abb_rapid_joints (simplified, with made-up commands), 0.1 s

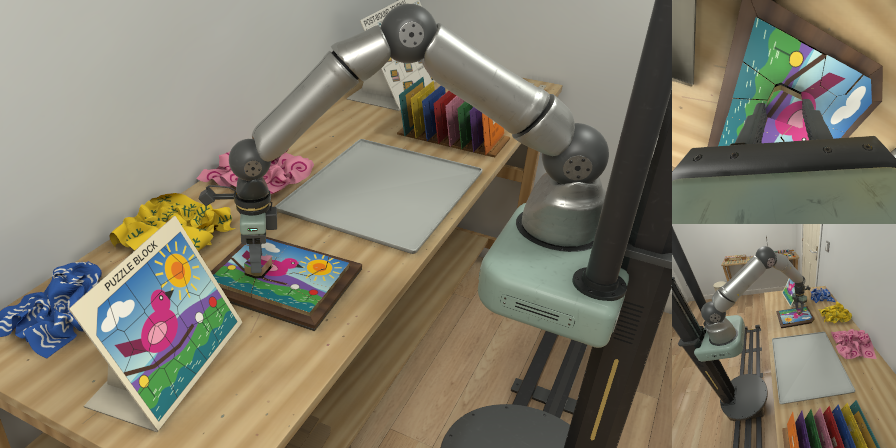R joints -18 52 19 84 -21 47 11, 556 304 856, 0 0 -100, 56 -83 0, 44. Torso joints 541. Base. Camera -132 1209 1651, 41 -74 -53, -87 -49 1
MoveAbsJ [-18.2,51.9,19.0,84.3,-20.6,47.4,10.6], v10, fine, tool0;
g_MoveTo 44.4;
Set_torso [541.3];
Set_base [0.0,0.0,0.0];

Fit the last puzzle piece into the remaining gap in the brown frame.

MoveAbsJ [-18.2,52.1,18.9,84.1,-20.6,47.3,10.6], v10, fine, tool0;
g_MoveTo 41.0;
